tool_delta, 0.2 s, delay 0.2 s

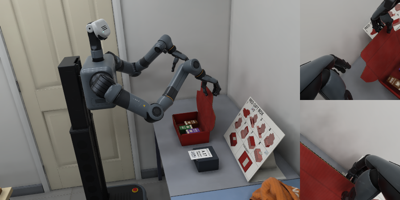R 304 690 1480, 5 100 0, 99 -5 13, 27, tips 17 24 124, 25 67 125, 6 68 124, -15 69 121. L 162 622 1732, 0 100 0, -99 0 13, 96, tips 17 13 122, 29 -106 124, 6 -107 125, -18 -107 121. Base. Camera 1770, -4 43 90, 100 8 0

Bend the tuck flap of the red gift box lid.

R500500500500500500487t500506500i500492500m500492500r500494500 Lt500500500i500500500m500500500r500500500 B500500500
